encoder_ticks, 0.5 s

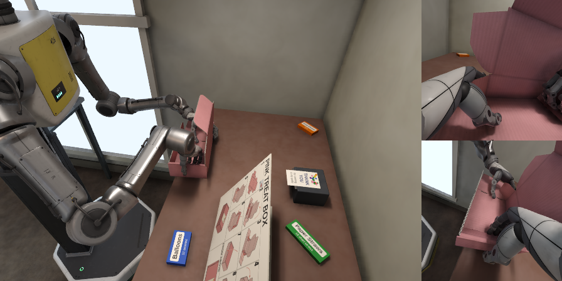R joints 28 33 -50 113 47 -73 3, 506 -73 823, -15 -10 -98, 46 87 -15, 43, tips 14 20 134, 25 74 136, 7 84 135, -11 95 131. L joints 3 12 -10 100 56 -46 9, 586 122 806, 8 -78 -62, -98 4 -18, 69, tips 13 -15 134, 24 -102 135, 7 -99 135, -12 -95 131. Torso joints 797. Base. Camera 553 -761 1551, 5 76 -65, 100 -8 -1
2366,2421,1482,3329,2579,1223,2080,43,14,20,134,25,74,136,7,84,135,-11,95,131,2085,2189,1940,3188,2683,1521,2156,69,13,-15,134,24,-102,135,7,-99,135,-12,-95,131,797,0,0,2048

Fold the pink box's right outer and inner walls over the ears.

2360,2455,1484,3328,2634,1300,1944,29,14,30,133,24,69,135,6,81,135,-11,93,131,2081,2189,1934,3171,2700,1544,2113,80,11,-4,134,25,-100,135,7,-98,135,-12,-95,131,796,0,0,2048
